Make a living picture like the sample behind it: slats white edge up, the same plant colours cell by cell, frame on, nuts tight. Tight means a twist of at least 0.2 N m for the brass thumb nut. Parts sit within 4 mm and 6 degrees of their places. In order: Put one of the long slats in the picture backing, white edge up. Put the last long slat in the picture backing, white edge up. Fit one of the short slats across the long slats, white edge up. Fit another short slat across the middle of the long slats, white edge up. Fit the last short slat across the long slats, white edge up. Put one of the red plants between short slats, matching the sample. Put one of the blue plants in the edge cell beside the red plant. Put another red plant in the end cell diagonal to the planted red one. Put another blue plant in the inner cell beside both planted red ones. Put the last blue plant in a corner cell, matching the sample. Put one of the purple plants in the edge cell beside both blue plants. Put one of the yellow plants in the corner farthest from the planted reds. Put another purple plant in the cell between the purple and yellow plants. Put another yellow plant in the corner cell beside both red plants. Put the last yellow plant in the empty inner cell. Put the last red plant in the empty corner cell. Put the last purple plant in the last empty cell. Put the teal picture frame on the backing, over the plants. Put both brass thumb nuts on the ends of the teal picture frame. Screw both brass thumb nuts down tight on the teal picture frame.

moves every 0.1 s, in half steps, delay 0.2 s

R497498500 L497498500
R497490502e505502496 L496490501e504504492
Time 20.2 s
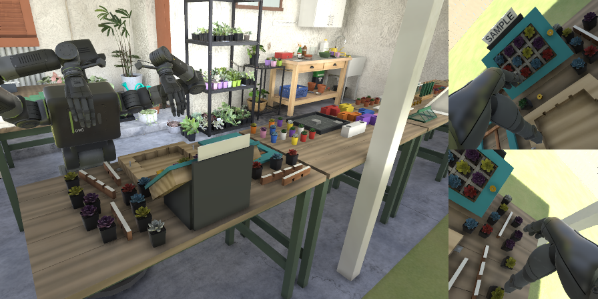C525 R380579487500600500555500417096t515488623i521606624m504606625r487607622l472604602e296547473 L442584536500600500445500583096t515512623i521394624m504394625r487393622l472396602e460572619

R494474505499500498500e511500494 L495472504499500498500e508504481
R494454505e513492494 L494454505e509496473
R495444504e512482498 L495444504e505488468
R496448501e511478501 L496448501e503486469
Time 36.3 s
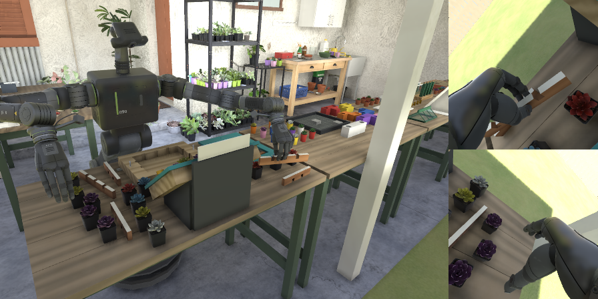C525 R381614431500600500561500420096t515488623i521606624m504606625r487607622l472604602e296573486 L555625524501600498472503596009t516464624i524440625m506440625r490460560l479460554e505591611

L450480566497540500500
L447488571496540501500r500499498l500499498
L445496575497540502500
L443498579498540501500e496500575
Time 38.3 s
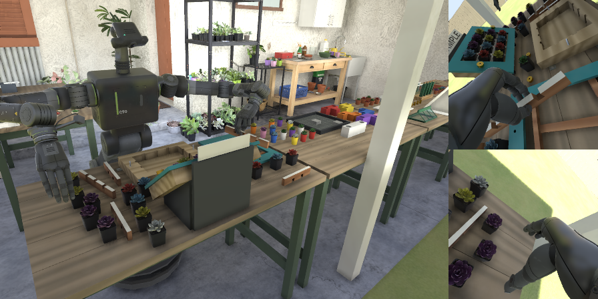C525 R381614431500600500561500420096t515488623i521606624m504606625r487607622l472604602e296573486 L518620574493599492565510576009t516464624i524440625m506440625r490457556l478458551e499588657

L439498549500542503500
L436498536498542504500
L435498518498540504500
L436498503500540503500
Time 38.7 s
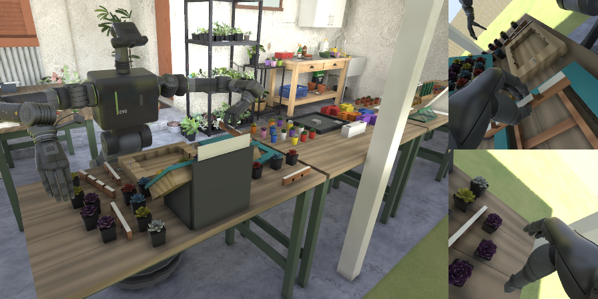C525 R381614431500600500561500420096t515488623i521606624m504606625r487607622l472604602e296573486 L506619587490599493583512554009t516464624i524440625m506440625r490457556l478458551e496583666

L433498487500540503500
L435498473500540503500e523532451
L431500458501540504500
L431498445501540504500
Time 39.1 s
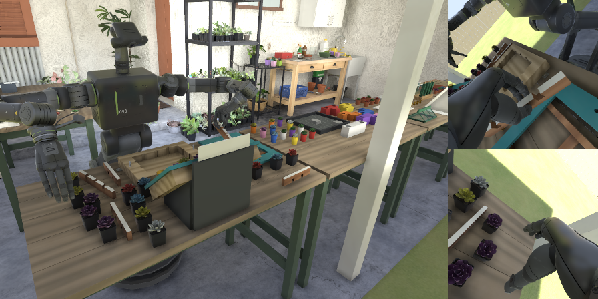C525 R381614431500600500561500420096t515488623i521606624m504606625r487607622l472604602e296573486 L493619588486599496595514528009t516464624i524440625m506440625r490457556l478458551e496584664

L429498437499540506500t501484494m500510495
L431498432498540504500
L431498432500540503500
L430498435500540503500e508528381
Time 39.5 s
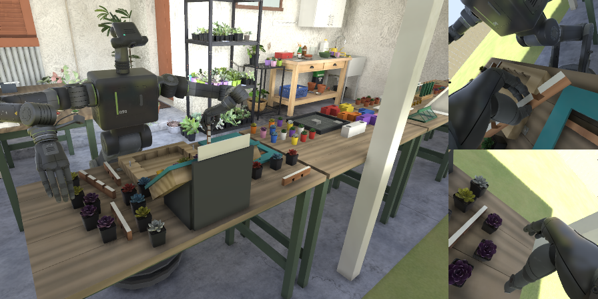C525 R381614431500600500561500420096t515488623i521606624m504606625r487607622l472604602e296573486 L477619577482598501598518497009t516464624i524440625m507440625r490457556l478458551e503597642

L429498434500540503500e504506384
L429498437500540503500e499490386
L429498437501538504500e493478385
L432500437501538504500e486474386
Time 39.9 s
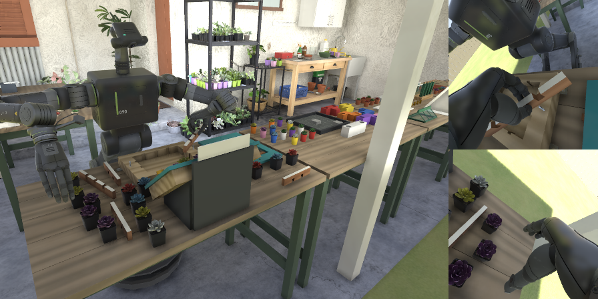C525 R381614431500600500561500420096t515488623i521606624m504606625r487607622l472604602e296573486 L463620563482598506593519470009t516464624i524440625m507440625r490457556l478458551e504600617

L436504439500540503500e477478388
L438508442500540503500e468474390
L444520450500540503500e465470402
L456534461500540503500e467470417
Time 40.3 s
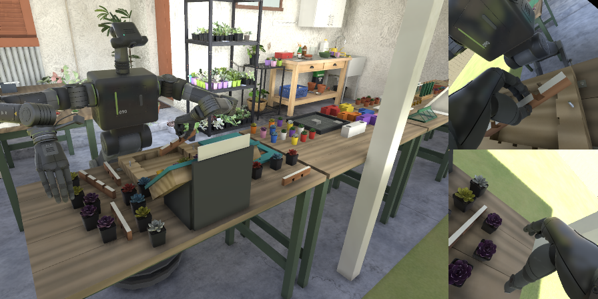C525 R381614431500600500561500420096t515488623i521606624m504606625r487607622l472604602e296573486 L451620552482598512583522448009t516464624i524440625m507440625r490457556l478458551e501596600

L471546477500536503500e470478437
L487552490501528502500e479488461
L499542498501518502500e487494477
L502524503
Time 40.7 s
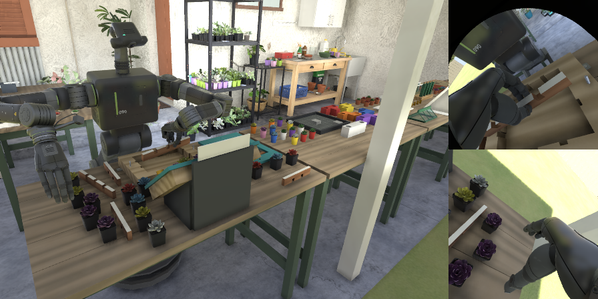C525 R381614431500600500561500420096t515488623i521606624m504606625r487607622l472604602e296573486 L441628543485597518563524426009t516464624i524440625m507440625r490457556l478458551e494590581

hold
hold
hold
hold
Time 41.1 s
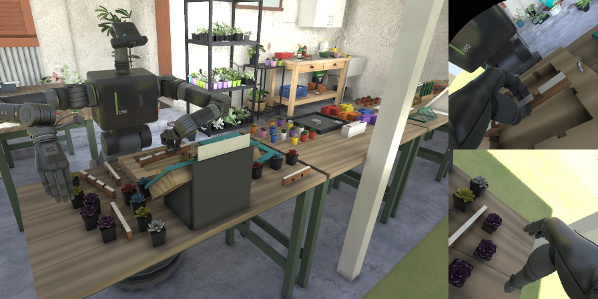C525 R381614431500600500561500420096t515488623i521606624m504606625r487607622l472604602e296573486 L442633543485597520559525423009t516464624i524440625m507440625r490457556l478458551e493590580

hold
hold
L502500503
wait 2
L500498503499502498500
hold
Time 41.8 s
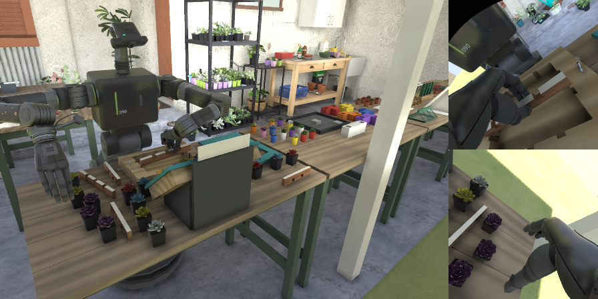C525 R381614431500600500561500420096t515488623i521606624m504606625r487607622l472604602e296573486 L442633543485597519559525423009t516464624i524440625m507440625r490457556l478458551e493590581

L500498503498502501500
L500502503498502507500t502484494
L501508504497502510500
L501512504497502510500
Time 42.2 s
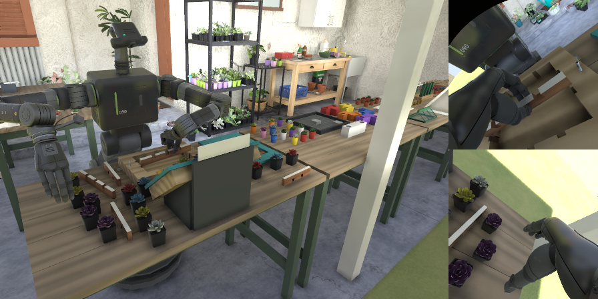C525 R381614431500600500561500420096t515488623i521606624m504606625r487607622l472604602e296573486 L442633543484597519558524422009t516464624i524440625m507440625r490457556l478458551e493590581

L501510502498500504500
L500508500
L500508500
L504508499e498494494
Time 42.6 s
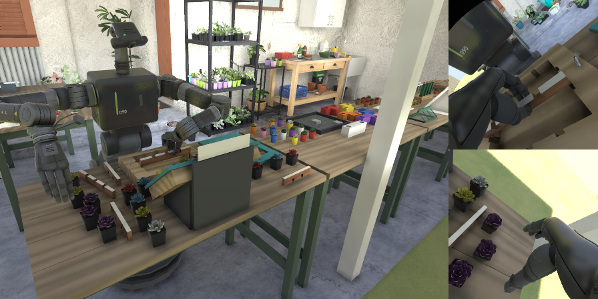C525 R381614431500600500561500420096t515488623i521606624m504606625r487607622l472604602e296573486 L442635543481597518556526421009t516464624i524440625m507440625r490457556l478458551e493593581

L506506495e498486494
L508506494e498486491
L506506495499500498500e498486494
L503504500488500492500e505484503
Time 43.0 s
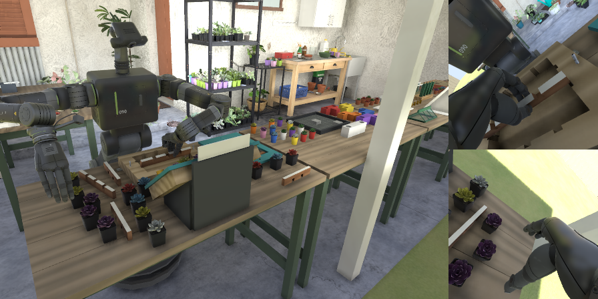C525 R381614431500600500561500420096t515488623i521606624m504606625r487607622l472604602e296573486 L442636542481596518556526421009t516464624i524440625m507441624r490457556l478458551e493591581

L496502508478500485500
L491504515471500480500
L491502515474500480500
L495500509483500488500
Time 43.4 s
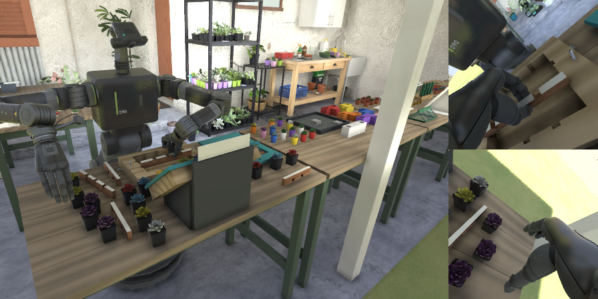C525 R381614431500600500561500420096t515488623i521606624m504606625r487607622l472604602e296573486 L442638542489599506558511419009t516465624i524440625m507441624r490457556l478458551e495587583

hold
hold
L500512503500500500500
L501524504
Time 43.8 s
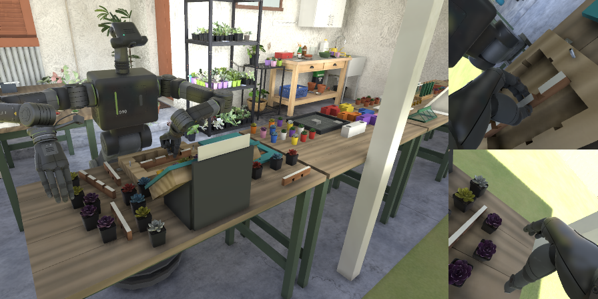C525 R381614431500600500561500420096t515488623i521606624m504606625r487607622l472604602e296573486 L442638542495600498558502419009t516465624i524440625m507441624r490457556l478458551e496586585

L501532504e498510497
L500530503
L500520503
hold
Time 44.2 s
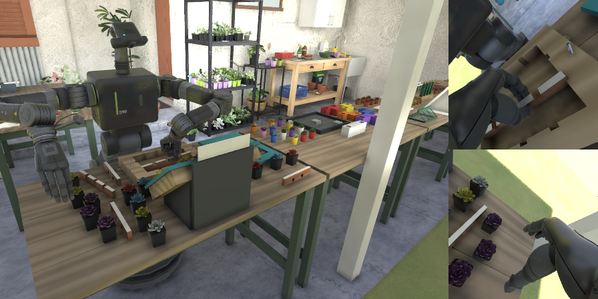C525 R381614431500600500561500420096t515488623i521606624m504606625r487607622l472604602e296573486 L442643542495600499558502419009t516465624i524440625m507441624r490457556l478458551e496588585

hold
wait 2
Rr500499500
Ri501500500m501500500r500480501l501492504
Ri502500500m502500500r501448487l503463506
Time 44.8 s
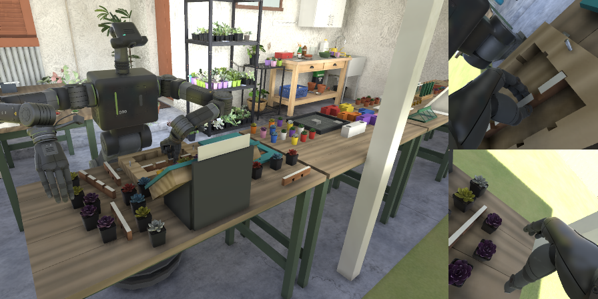C525 R381614431500600500561500420096t515488623i521606624m504606625r487607622l472604602e296573486 L442645543495600498558502419009t516464624i524440625m507441624r490457556l478458551e496589585

Ri502500500r502437457l507439486
Rr502458447l506446460
Rr502486461l505473456
Rr501499487l501496474
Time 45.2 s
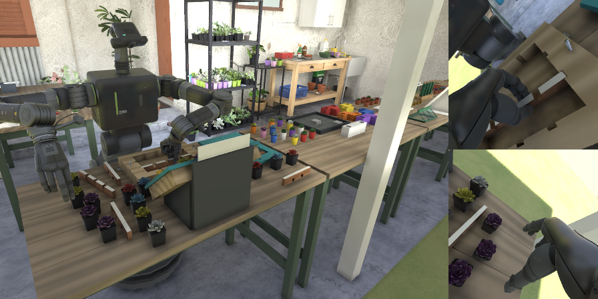C525 R381614431500600500561500420096t515488623i523606624m506606625r489541583l478543590e296573486 L442645543495600498558502419009t516464624i524440625m507441624r490457556l478458551e496589585

Rr500500498l500500491
R501498504500498500500t500502501i501494501m500497500r500500497l500501494 Lt501487496i499506498m499506498
R500500516500490500500t500508501i501489501m500492500 Lt500496499i500502499m500502499
R498504527500480500500t500511501i500486501m500488500 Lt500501500i500499500m500499500
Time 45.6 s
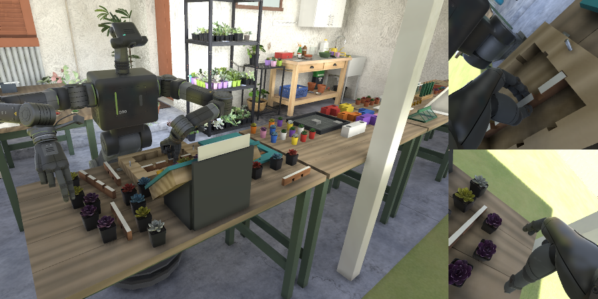C525 R381614431500600500561500421096t515488623i523604625m506606625r490540569l479538562e296573486 L442645543495600498558502419009t516464624i524440625m507441624r490457556l478458551e496589585

R499508537500470500500t500512501i500488500m500488500 Lt500501500i500499500m500499500
R499510544500464500500t500512500i500489500m500488500 L500498503t500502500i500498500m500498500
R499510547500462500500t500512500i500489500m500488500 L500478503500498500500t500502500i500498500m500498500
R499510547500460500500t500512500i500488500m500488500 L500454503500492500500t500506500i500495500m500495500r500501501l500501501
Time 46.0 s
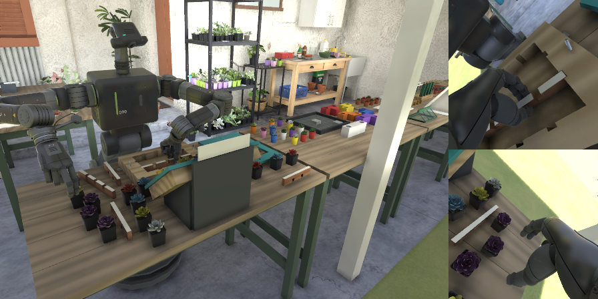C525 R381616437500600500575500433072t515502625i524587625m506591625r490540566l479539559e292575488 L442645543495600498558502419013t516467624i524438625m507439624r490457556l478458551e496589585

R497510548500460500500t500512500i500488500m501488500 L502428503500482500500r500503503
R499510550500460500500t500511500i500488500m501488500 L508418504502470499500m499497501r500502506l501502505
R499510547500462500500t500510500i500494500m500488500 L525426506500464497500t499502500l501501504e520460538
R501512546500462500500t500509500i500494500m500495500 L543446506499462498500m500499501r500500503l501502504e523468548
